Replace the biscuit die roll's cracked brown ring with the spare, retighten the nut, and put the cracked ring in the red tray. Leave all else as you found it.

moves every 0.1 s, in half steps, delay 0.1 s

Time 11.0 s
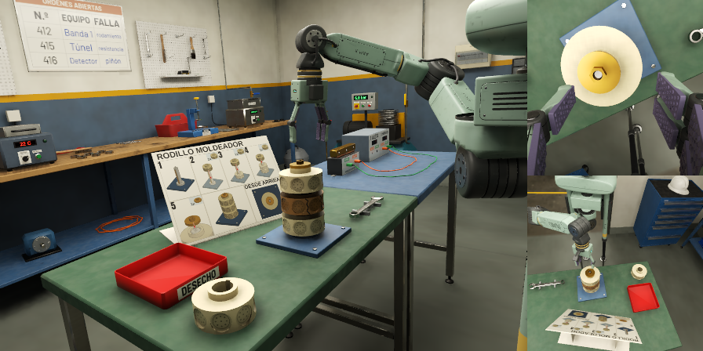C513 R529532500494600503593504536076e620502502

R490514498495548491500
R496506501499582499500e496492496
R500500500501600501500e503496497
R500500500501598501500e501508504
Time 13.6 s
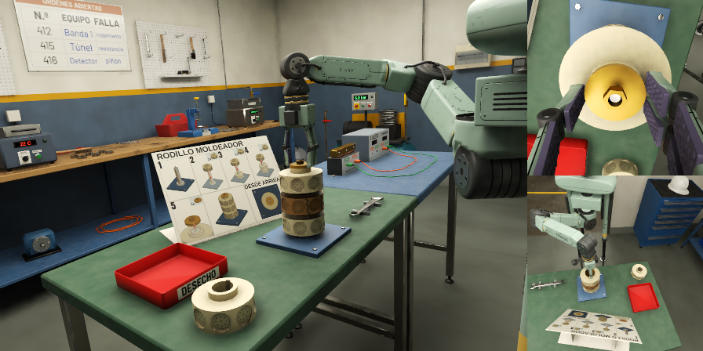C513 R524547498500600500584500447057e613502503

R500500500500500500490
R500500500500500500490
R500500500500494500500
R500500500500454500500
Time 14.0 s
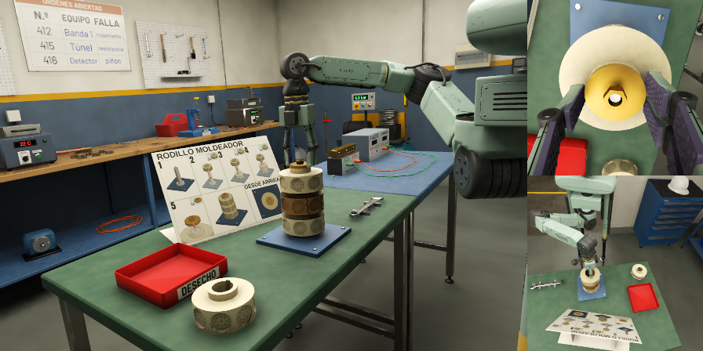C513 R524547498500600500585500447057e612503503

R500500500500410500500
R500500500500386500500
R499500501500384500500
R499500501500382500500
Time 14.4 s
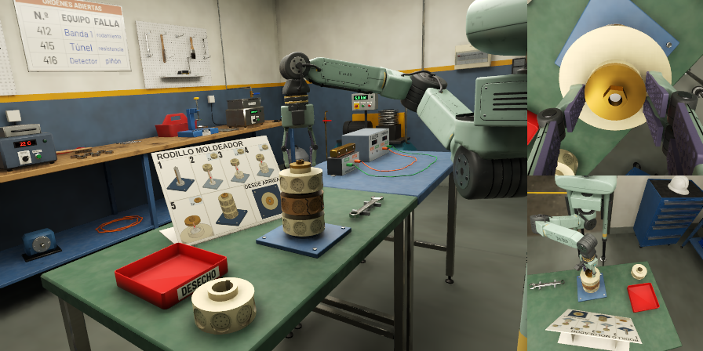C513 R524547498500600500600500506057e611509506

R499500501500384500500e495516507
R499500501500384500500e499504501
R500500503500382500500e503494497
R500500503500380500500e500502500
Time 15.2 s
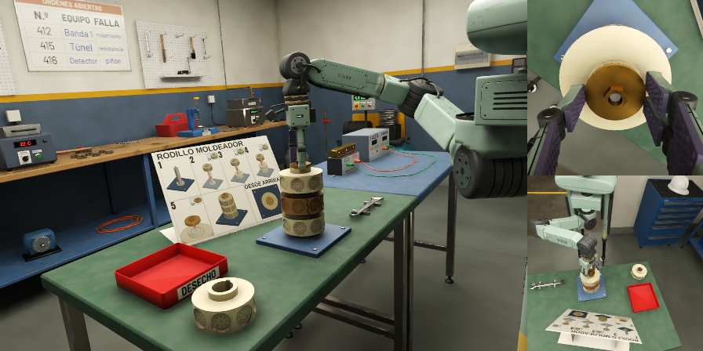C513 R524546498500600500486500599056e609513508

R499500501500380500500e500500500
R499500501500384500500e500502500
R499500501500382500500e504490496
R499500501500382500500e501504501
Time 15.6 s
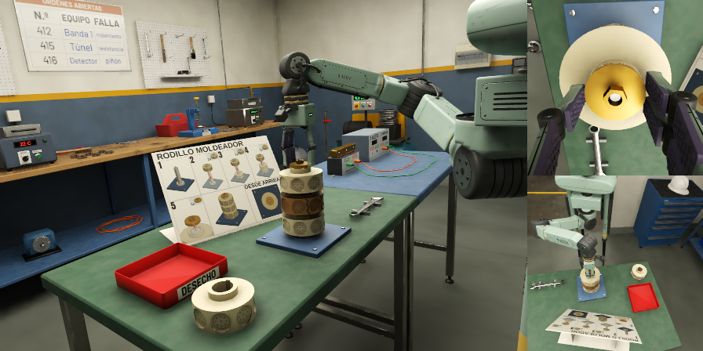C513 R524546498500600500418500557056e609513508

R499500501500382500500e504496499
R499500501500382500500e499504501
R499500501500384500500e503494497
R499500501500384500500e500500500
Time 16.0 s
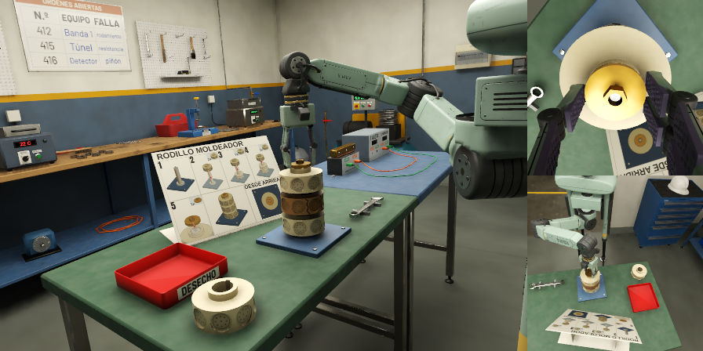C513 R524546498500600500403500476056e609514508

R499500501500384500500e503494497
R499500501500380500500e497506503
R499500501500390500500
R499500501500428500500
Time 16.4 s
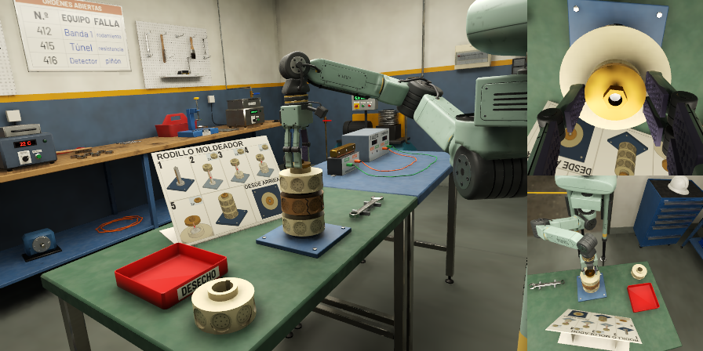C513 R524546498500600500452500412056e609513508

R500500500500472500500
hold
hold
R499500501500548500510
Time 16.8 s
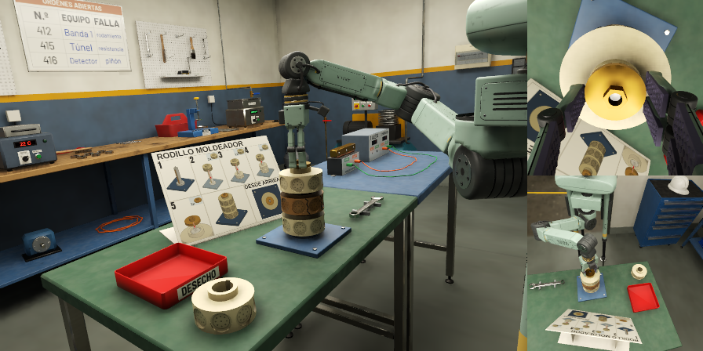C513 R524546498500600500472500404056e608516509

R499500501500594500500
R500500500500618500500e519456482
R501500499501618501500
R500498500501618501500
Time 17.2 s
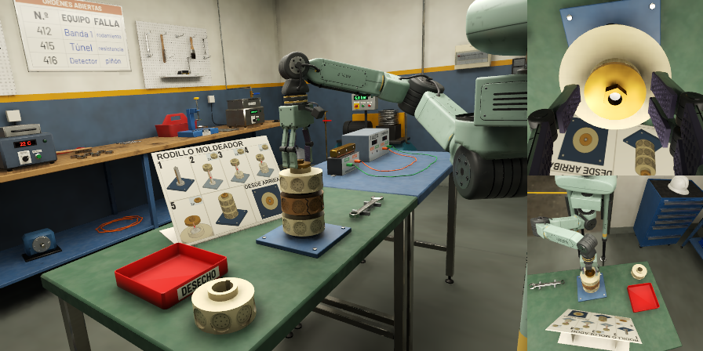C513 R524546498500600500421500438067e610511507

R500498500499618501500e510474488
R500500500499618501500e506486495
R500500500500618500500e501496499
R500500500500618500500e500494497
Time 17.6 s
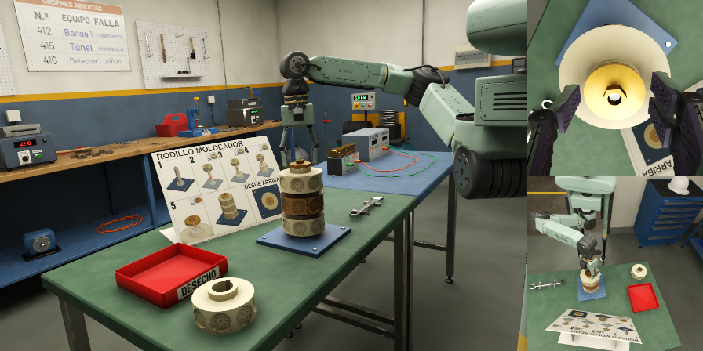C513 R524546498500600500401500517067e612505504

R500500500500618500500e500506503
R500500500500618500500e501502501
R500500500500616500500e500506503
R500500500500620500500e503496497
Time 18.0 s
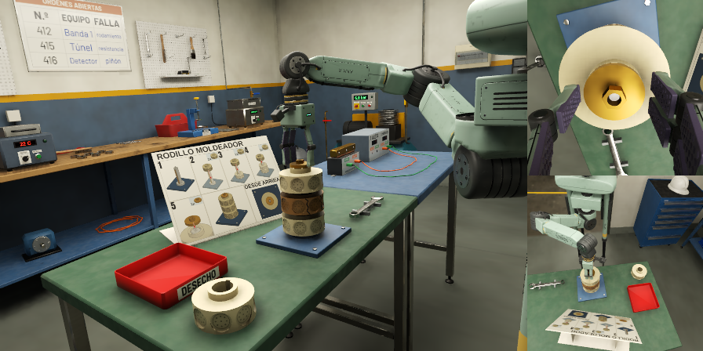C513 R524546498500600500446500584067e612505504

R500500500500618500500e501500499
R500500500500616500500e501502501
R500500500500618500500e503500500
R500500500500618500500e501498499
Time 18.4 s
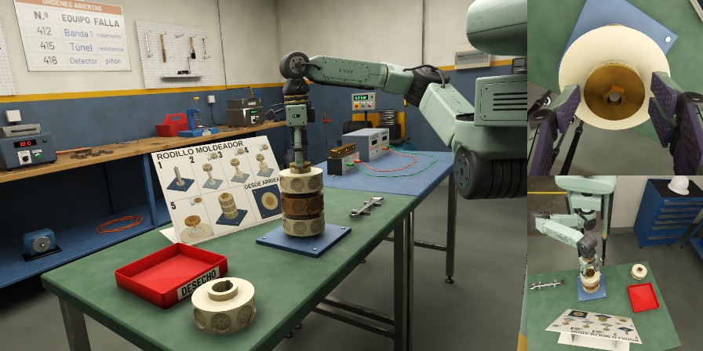C513 R524546498500600500525500597067e612505504

R500500500500620500500e503496497
R500500500500620500500e500504503
R500500500500616500500e501502501
R500500500500618500500e500504503
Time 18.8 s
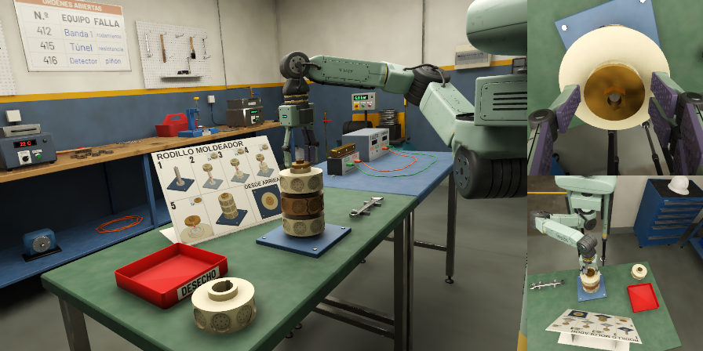C513 R524546498500600500589500545067e612504504

R500500500500616500500e500496497
R500500500500618500500e501498499
R500500500500618500500e499504501
R500500500500616500500e500500500
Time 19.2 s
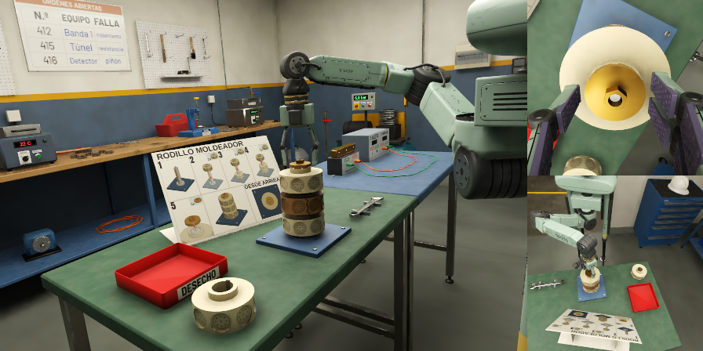C513 R524546498500600500594500466067e612504504

R500500500500604500483
R500500500500524500500
R500500500500440500500
R500502500500392500500e486546524
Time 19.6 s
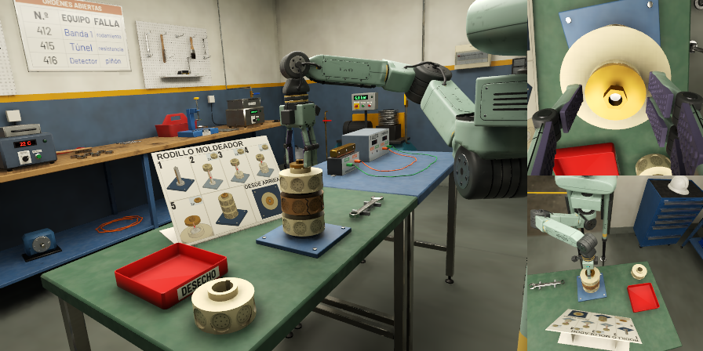C513 R524546498500600500572500430059e612503503

R499500501500384500500
R499500501500382500500
R500500500500382500500e491528511
R500500500500382500490e496512504
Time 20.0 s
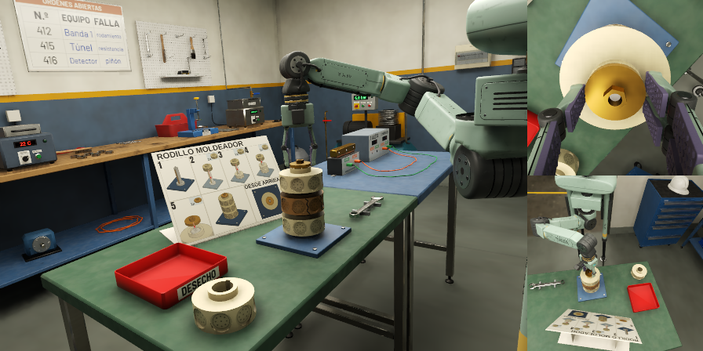C513 R524546498500600500600500505056e610512507

R500500500500384500500e501498499
R500500500500382500500e500500500
R500500500500380500500e501498499
R500500500500380500500e500500500
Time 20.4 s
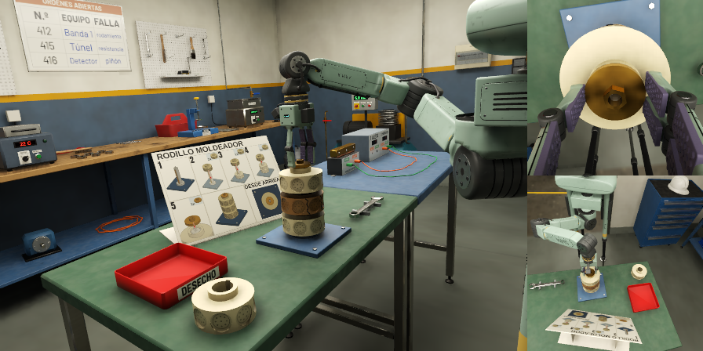C513 R524546498500600500565500576056e609513508

R500500500500380500500e501498499
R500500500500380500500e501502501
R501500501500384500500e503500500
R501500501500384500500e501502501
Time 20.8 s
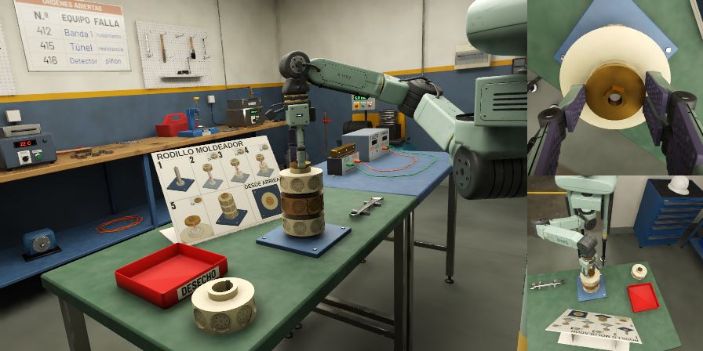C513 R524546498500600500486500599056e609513508

R501500501500380500500e501498499
R501500501500380500500e500502500
R500500503500382500500e501498499
R500500503500384500500e499502501
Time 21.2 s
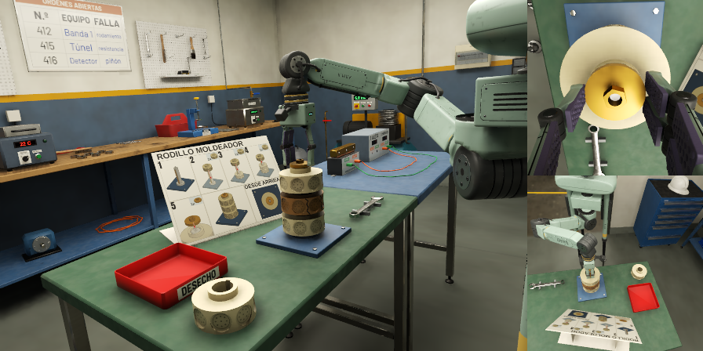C513 R524546498500600500418500557056e609513508

R500500503500380500500e500498500
R500500503500382500500e500500500
R500500503501384501500e501496499
R500500503501384501500e501502501
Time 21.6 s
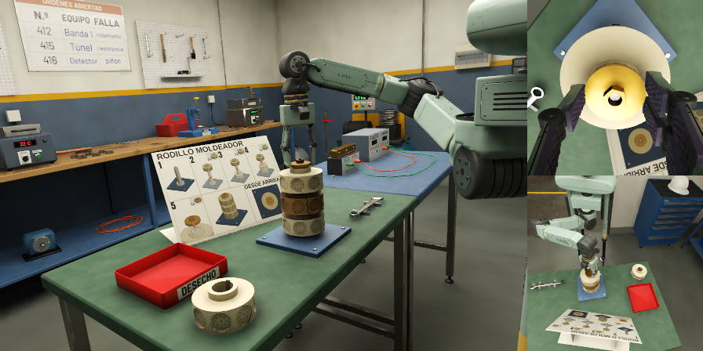C513 R524546498500600500403500477056e609513508

R500500503501382501500e501498499
R499500501500382500500e500502500
R499500501500390500500
R499500501500430500500
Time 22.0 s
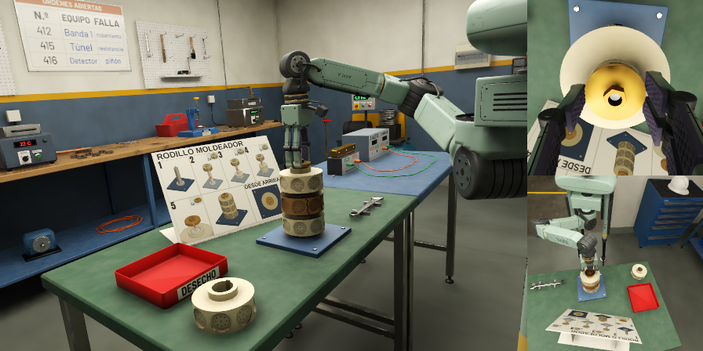C513 R524546498500600500451500413056e609513508

R499500501500470500500
hold
hold
R499500501500544500510
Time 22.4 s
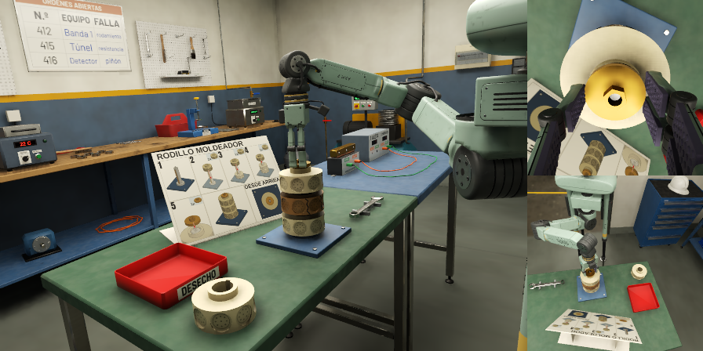C513 R524546498500600500472500404056e608515508

R499500501500588500500
R499500501500612500500e518458484
R500500500499610501500
R500500500501612501500
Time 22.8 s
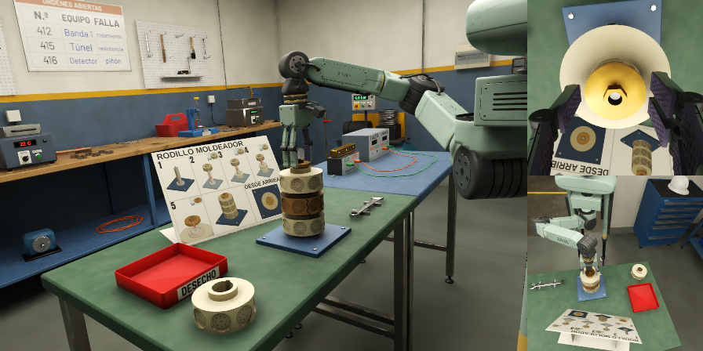C513 R524546498500600500423500436066e610510507

R500500500500610500500e510476488
R500500500500612500500e506486492
R500500500500610500500e504498499
R500500500500612500500e503498500
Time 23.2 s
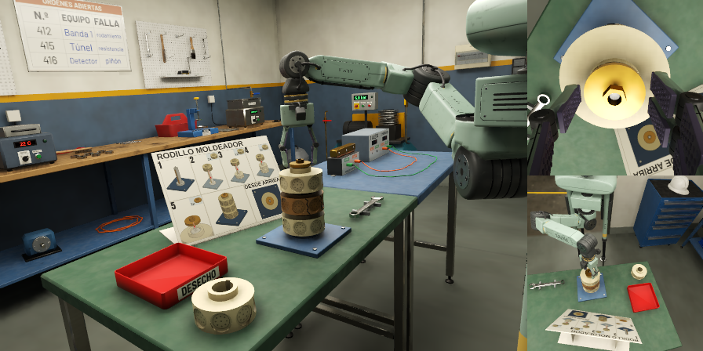C513 R524546498500600500400500508066e612504504

R500500500500610500500e500508506
R500500500500608500500e501498499
R500500500500610500500e501504501
R500498500500610500500e503496497
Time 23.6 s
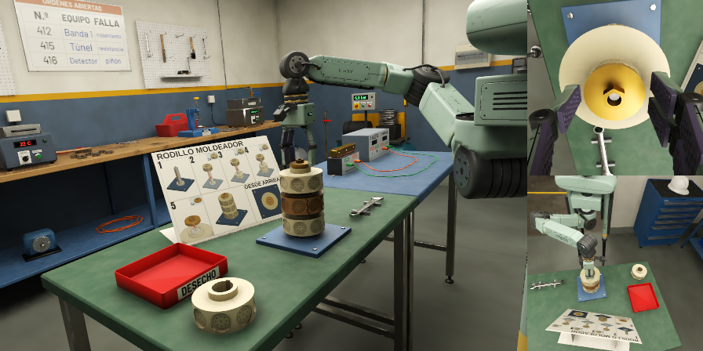C513 R524546499500600500435500576066e612505504

R500500500500610500500e501504501
R500500500500610500500e500500500
R500500500500612500500e500506503
R500500500500612500500e501498499
